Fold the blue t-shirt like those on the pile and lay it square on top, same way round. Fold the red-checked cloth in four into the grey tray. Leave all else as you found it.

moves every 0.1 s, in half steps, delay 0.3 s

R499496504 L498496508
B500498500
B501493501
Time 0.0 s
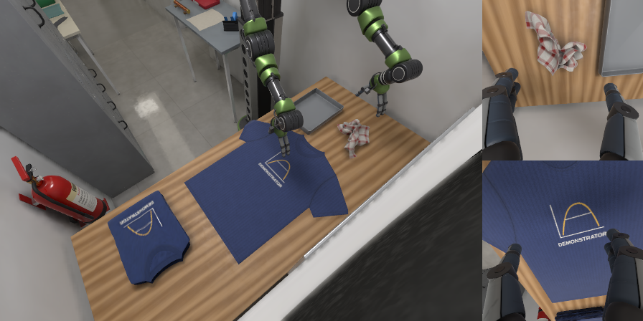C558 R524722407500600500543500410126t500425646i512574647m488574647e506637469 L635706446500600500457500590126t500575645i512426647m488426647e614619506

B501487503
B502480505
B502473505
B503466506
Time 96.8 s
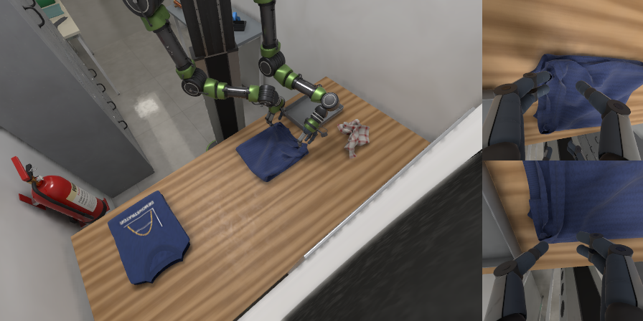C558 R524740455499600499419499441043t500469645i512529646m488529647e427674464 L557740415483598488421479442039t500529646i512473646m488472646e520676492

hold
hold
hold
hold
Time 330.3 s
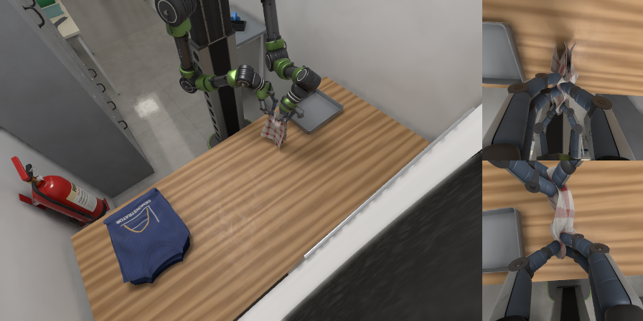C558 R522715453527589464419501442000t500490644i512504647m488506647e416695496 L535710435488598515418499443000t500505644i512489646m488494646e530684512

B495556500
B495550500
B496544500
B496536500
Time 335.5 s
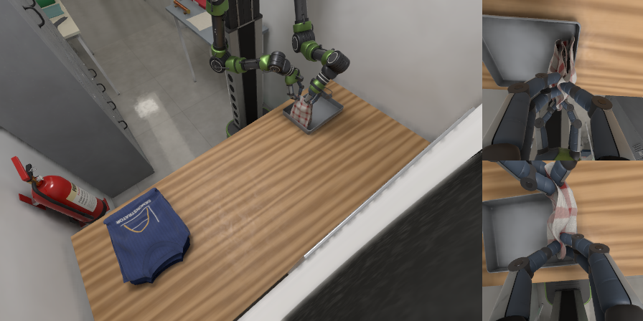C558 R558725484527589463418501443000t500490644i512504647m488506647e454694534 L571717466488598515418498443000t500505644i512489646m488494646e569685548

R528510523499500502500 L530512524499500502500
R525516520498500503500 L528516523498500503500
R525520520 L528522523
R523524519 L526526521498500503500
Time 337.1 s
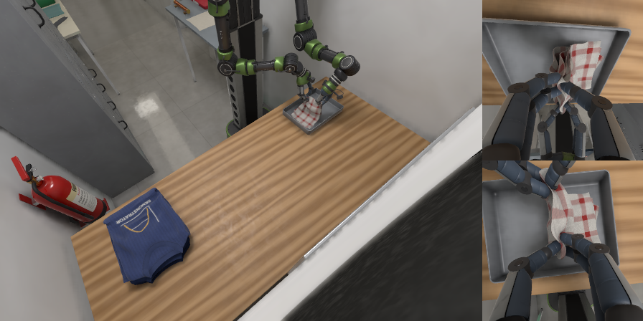C558 R575740496521589459418493443000t500490644i512504647m488506647e464696527 L590735480482598510419491443000t500505644i512489646m488494646e574689560

R518520516 L520526520
R518520516 L520526517
R516520516499500502500 L520526517499500502500
R516518516 L520524517
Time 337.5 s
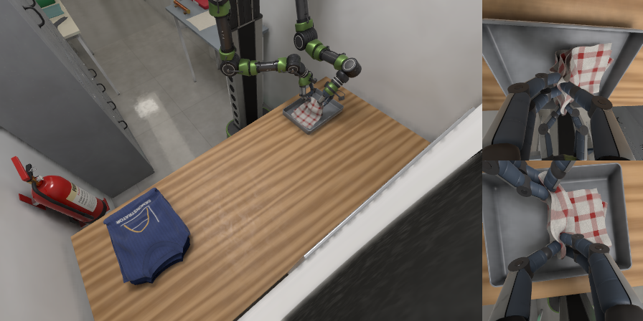C558 R578743498520589458418491443000t500490644i512504647m488506647e467696526 L594740482481598509419489443000t500505644i512489646m488494646e574689561

R515518513497500500500 L518522516499500502500
R515516513 L517522514499500502500
R512516514499500502500 L517522514
R513514512499500502500 L515520513499500502500
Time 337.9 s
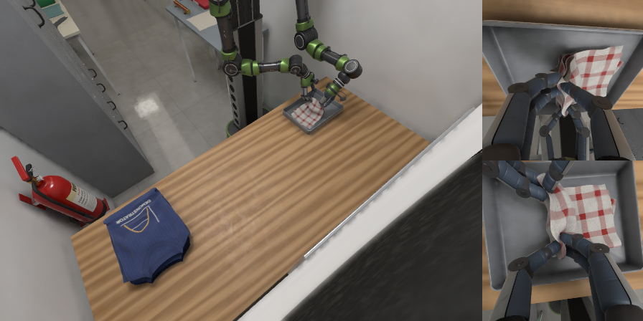C558 R581747500519589458419490443000t500490644i512504647m488506647e470696526 L597744485480598509419488443000t500505644i512489646m488494646e575689563

R512512511 L513518512
R512512511499500502500 L513516512499502502500
R509512511 L512516511
R509510509499500502500 L510514510499500502500
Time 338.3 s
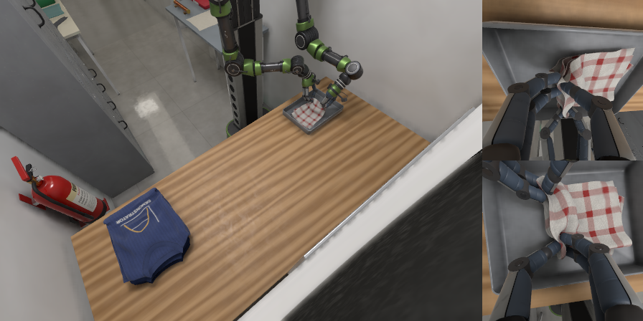C558 R583749502518588457419489443000t500490644i512504647m488506647e473696526 L600747487479597508419487443000t500505644i512489646m488494646e576689563

R505506506
L502504504
hold
hold
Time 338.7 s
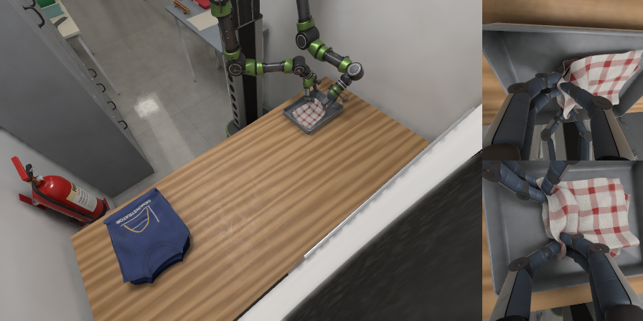C558 R585752504517588456419488443000t500490644i512504647m488506647e475695526 L602750489478597508419486443000t500505644i512489646m488494646e577689563

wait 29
R502502504498500503500 L502502504
R505508506496500505500 L505508506500500497500
R510512510494500508500 L511514508502500494500
R512516511493498510500 L513518509
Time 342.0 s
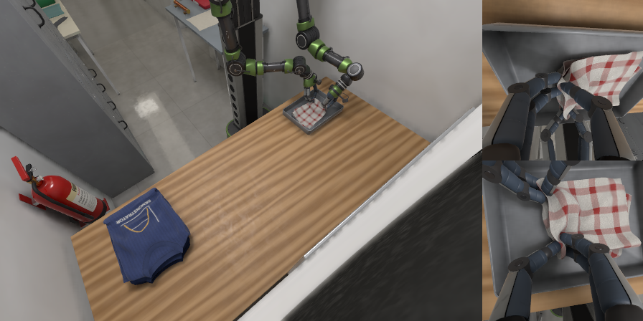C558 R586752504517588456419488443000t500490644i512504647m488506647e476695526 L603751489478597507419486443000t500505644i512489646m488494646e578689564

R515514511491498509500 L513516509505500494500
R510512510491500509500 L510514510
R507508507495500506500 L505510506
hold
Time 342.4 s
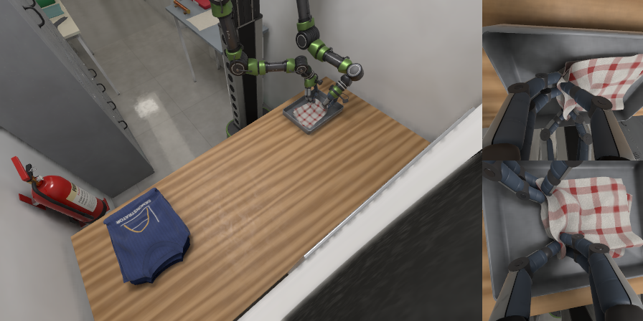C558 R587754505514588454419483443000t500490644i512504647m488506647e479695526 L604753490480598508419488443000t500505644i512489646m488494646e578689564

L499500502
hold
R497500500
hold
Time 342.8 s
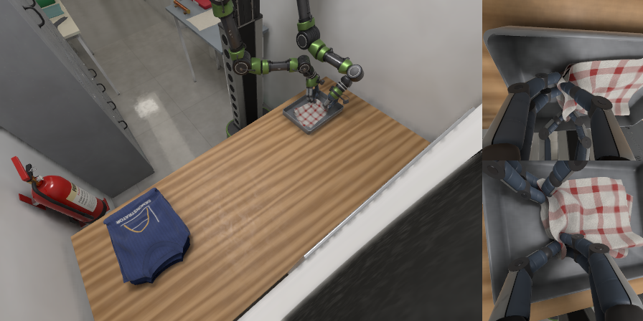C558 R589755506510586451420478444000t500490644i512504647m488506647e483694526 L606755491481598510419490443000t500505644i512489646m488494646e578689563

hold
hold
R497500500
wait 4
R499500502t500524486i500480488m500479488 Lt500476485i500519491m500520489
R500500503t500511494i500494495m500493495 L499498502501502498500t500491494i500508496m500507495
R502498504t500495500i500510499m500508499 L500498503t500509500i500496500m500492500
R504498505t500488502i500516500m500513500 Lt500515502i500492501m500487501
R504498505t500486503i500516501m500514501 L500498503t500517502i500491501m500486501
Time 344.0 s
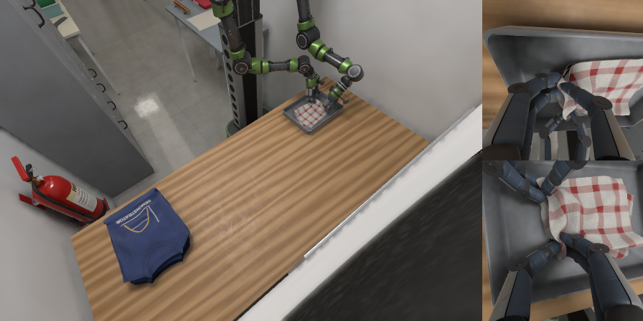C558 R589756506510587451421478444000t500490644i512504647m488506647e483694526 L606755491481598510419490443000t500505644i512489646m488494646e578689564

R505498506498502499500t500491502i500510501m500509501 L500498503t500510501i500494501m500492501
R505498506t500497500i500503500 L500496503t500503500
R507498507 L500496503
R507498507t500501500m500499500 L500494503
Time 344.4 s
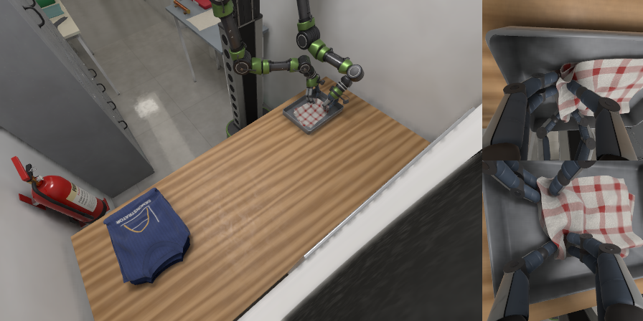C558 R590756507510587451421478444020t500481645i512517646m488517646e484694526 L606755491482598510418491444018t500518645i512483646m488483647e578689563

R509496509m500499500 L502492501m500501500
R509496509 L502490501
R509494509 L502488501
R507492507 L502486501
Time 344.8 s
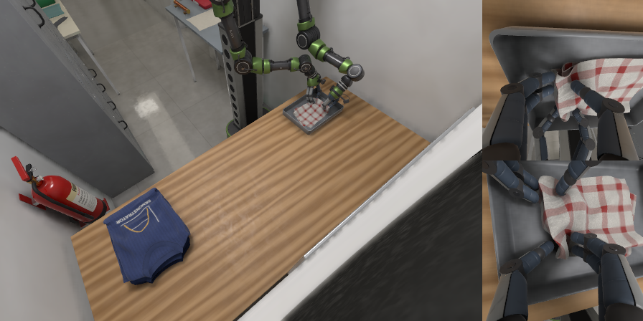C558 R591756508510586450420478444026t500478645i512521646m488521647e485694526 L607755492482598510418491444024t500521645i512480647m488480647e578689564

R507488507 L503482502
R507482507501500498500 L505480504
R507478507502500497500 L505478504
R507472507 L506476502
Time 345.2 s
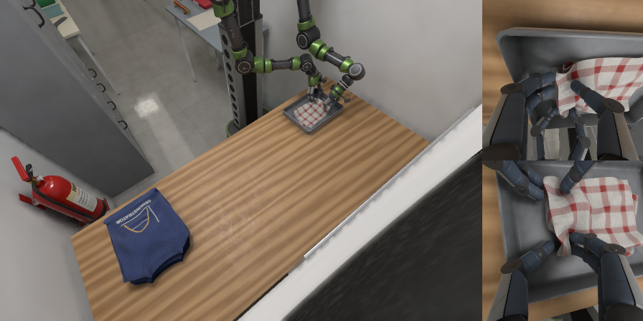C558 R592755509510586450420478444025t500478646i512521646m488520647e487694527 L607753492482598510418491444023t500521645i512480647m488481647e579689564

R505470506502500497500 L508474503
R504470505 L508472503
R501470506502500497500 L509472501
R498468503504500495500 L510472500501500498500
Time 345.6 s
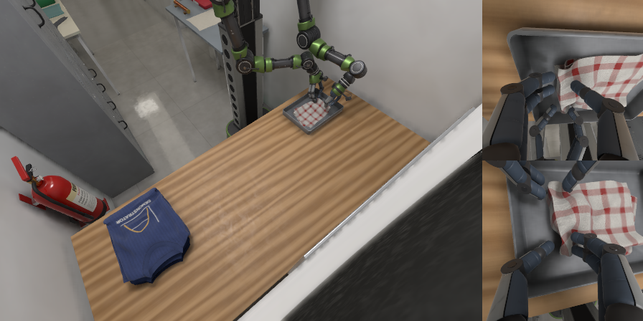C558 R594752510511587451420479444025t500478646i512521646m488520647e487694527 L608750492482598510418491444023t500521645i512480647m488481647e579689564

R494468501505500494500 L512472497
R491466499506500492500 L515470493502500497500
R488466496506500492500 L517470490
R485466494506500492500 L519470487502500497500
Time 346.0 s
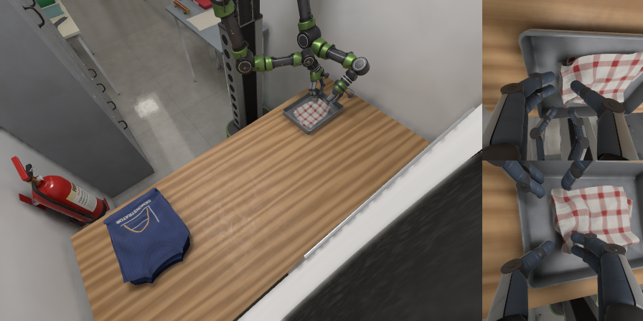C558 R595747511513587452419481444025t500478646i512521646m488520647e487694527 L610745492482598510418491444023t500521645i512480647m488481647e580689563

R483466493506500492500 L521472485
R481470492506500492500 L518474486502500497500
R480474490506500492500 L515478486
R479478488507500493500 L512482487
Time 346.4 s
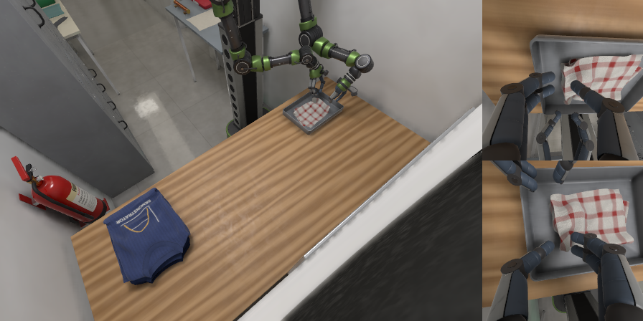C558 R594742510517588455419487443025t500478646i512521646m488520647e483694526 L613741491483598511418493443023t500521645i512480647m488481647e582687561

R476482485509500491500 L511486488501500498500
R473486483510500493500 L511486488
R469486478509500494500 L510488490501500498500
R464488474509500494500 L510488490
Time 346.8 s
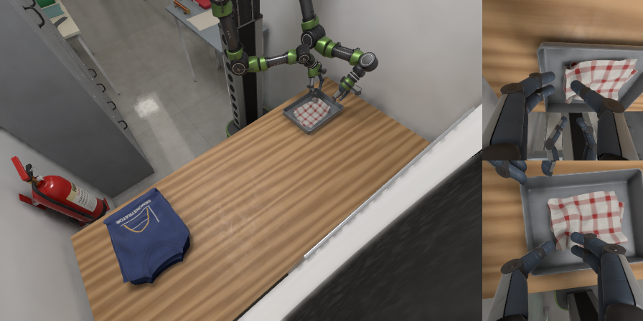C558 R591737509521589459418492443025t500478646i512521646m488520647e479695526 L616737488485598512418494443023t500521645i512480647m488481647e584686558

R462486470509500494500 L508490489501500498500
R456488468509500494500 L508490489
R454488464509500494500 L508490489502500497500
R449490461509500494500 L508490489
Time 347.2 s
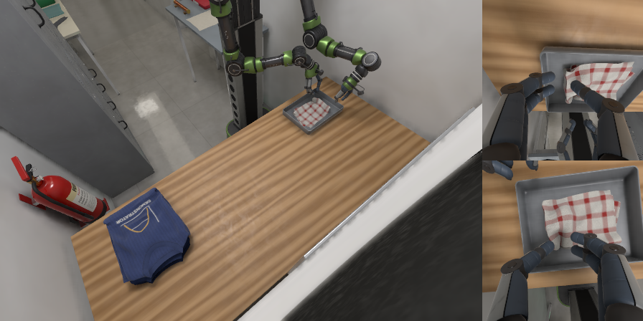C558 R586735505524590464418499443025t500478646i512521646m488520647e473696526 L618736487485598513418495443023t500521645i512480647m488481647e586684556

R444490457509500494500 L508490489
R442490454509500494500 L507492490500500497500
R439490451509500494500 L509492491
R436492449509500494500 L509492491
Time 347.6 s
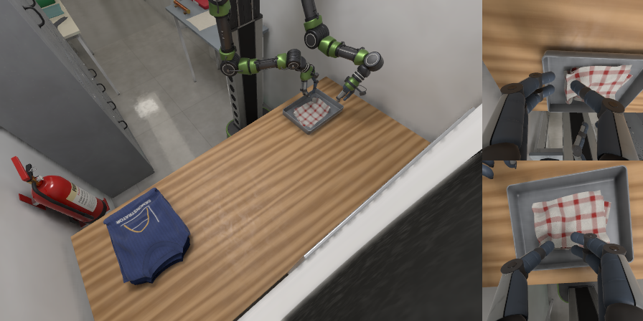C558 R579734500527591469418505443025t500478646i512521646m488520647e466696527 L620734485486598514418497443023t500521645i512480647m488481647e587683554

R431494445509500494500 L509492491501500498500
R428494443509500494500 L506494492
R426494439509500494500 L506496492501500498500
R422494437508500496500 L505496494501500498500
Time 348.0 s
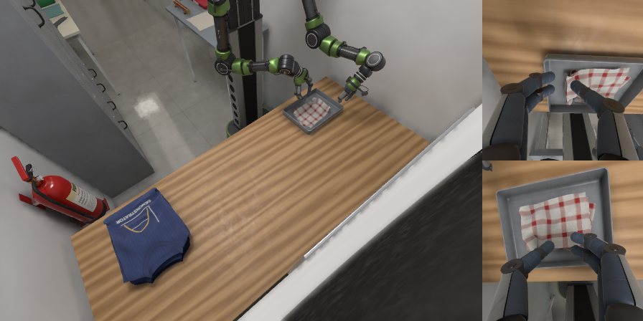C558 R570732492530592474419511443025t500478646i512521646m488520647e460695530 L622733483487598514418497443023t500521645i512480647m488481647e589681552

R419496434508500496500 L505496494
R417496433509500494500 L505496494501500498500
R419498434509500494500 L505496494
R441498452
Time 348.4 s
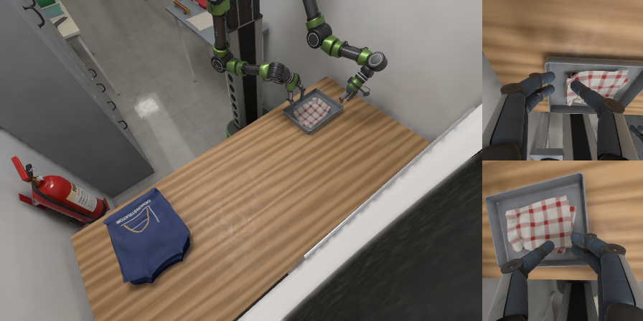C558 R558731482533592479419516443025t500478646i512521646m488520647e456695535 L623733481488598515418498443023t500521645i512480647m488481647e590680550

R467498474
R487498491
hold
hold
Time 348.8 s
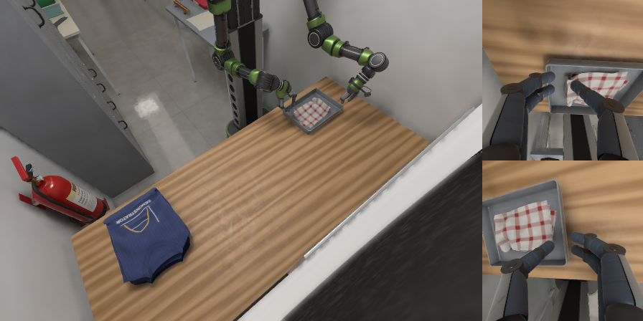C558 R546731472537592484420522444025t500478646i512521646m488520647e458694538 L624732480489598515418499443023t500521645i512480647m488481647e591679549

hold
R501500506500500503500t500492500i500508501m500508500 L489500505
R501500508501500506500t500484500i500516501m500517500 L483500507497498500500
R503500512500500507500t500477500i500523500m500524500 L475500511494498501500
R503498512501498508500t500474500i500526500m500527500 L471498513493498503500
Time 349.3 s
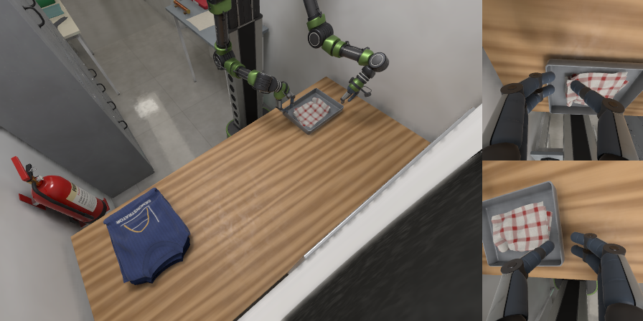C558 R544731470536592484420522444025t500478646i512521646m488520647e458694538 L624732480489598515418499443023t500521645i512480647m488481647e591679549

R504500515500498510500t500477499i500524499m500523499 L467500515493500503500
R504500515500498510500t500485499m500515499 L461502516492500504500
R507502517502498511500 L458504517492500504500
R507502517502500511500 L457504518492498504500
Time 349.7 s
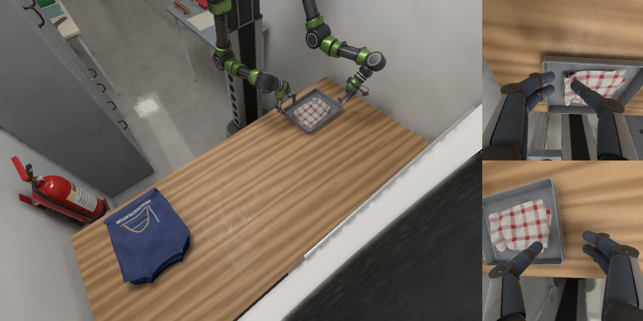C558 R545731472533593484419519444070t500456646i512542647m488543647e458695538 L621732481488598513418498443023t500521645i512480647m488481647e588681552

R506504519501500513500i500501500 L454504519491498506500
R504506518501498513500 L454506519491498506500
R506506519502498514500 L452508519491498506500
R506508519502498514500 L452508519491498506500
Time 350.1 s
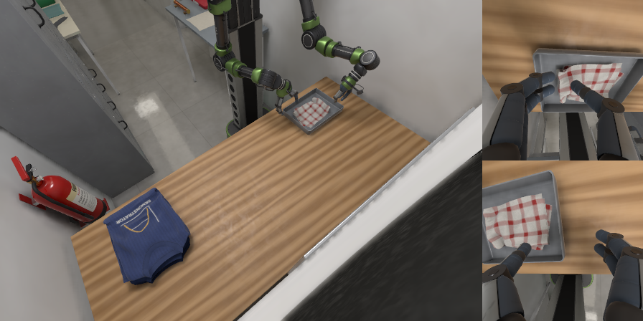C558 R545731474528595485419515443099t500441645i512558646m488557647e459695536 L615733483486599509418494443023t500521645i512480647m488481647e584685557

R506510519501498516500 L452510519491498506500
R506510519501498516500 L452510519489498505500
R506512519501498516500 L452512519489498505500
R507512517501498516500 L450512521489500505500
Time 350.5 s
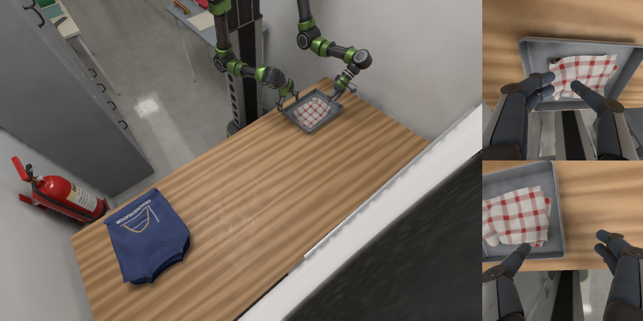C558 R547733477520597486418509443100t500441645i512558646m488558647e460695534 L607734486483598503419488442023t500521645i512480647m488481647e578689563

R504514518502498514500 L450512518490500507500
R506514516502498514500 L452512519490498507500
R504514515502500514500 L453512518488498506500
R504514515501500513500 L453512518489498505500
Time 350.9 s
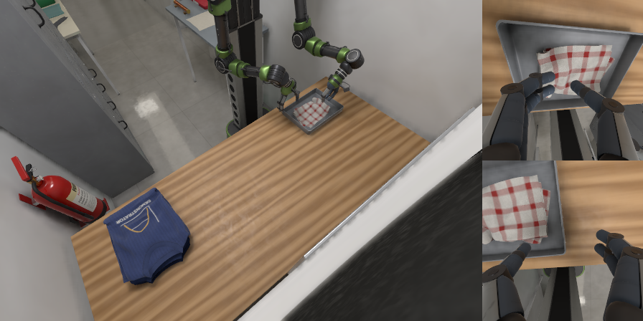C558 R548735480511599487418502442100t500441645i512558646m488558647e461695531 L599736489480598497420482442023t500521645i512480647m488481647e573692570

R504518515 L454514516489498505500
R502522514 L457516516489498505500
R501524513 L459516515489498505500
R502526511 L463516513489498505500
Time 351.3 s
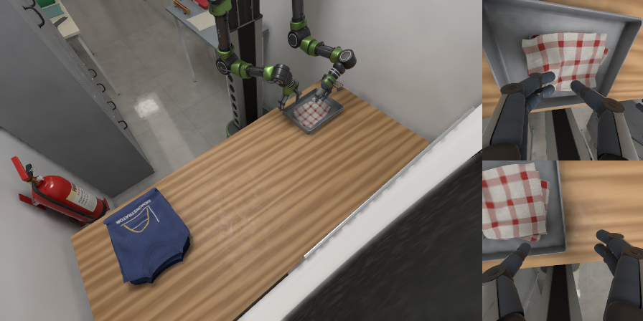C558 R548737482504599488419496442100t500441645i512558646m488558647e463696529 L592738491477597492421477443023t500521645i512480647m488481647e567694577

R502528511 L466516513490498503500
R502528511 L469516512492498504500
R500526510 L470514511493500503500
R500522507 L474514509493500503500
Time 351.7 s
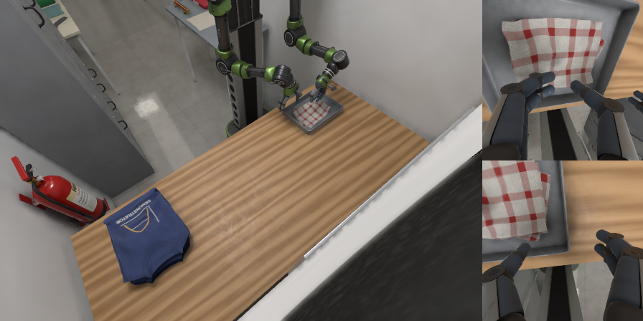C558 R549741484502599488419494442100t500441645i512558646m488558647e463696529 L585741494475596485423471444023t500521645i512480647m488481647e563695583

R499516504 L483508507
hold
hold
hold
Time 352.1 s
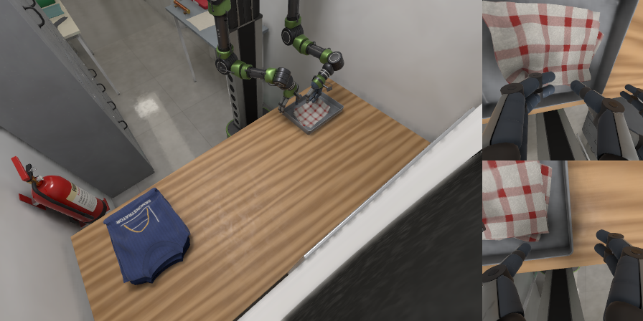C558 R549746486502599488419494442100t500441645i512558646m488558647e462695530 L580744495473595481424467444023t500521645i512480647m488481647e560696587

L499500502
hold
R499498502
hold
R500496503
hold
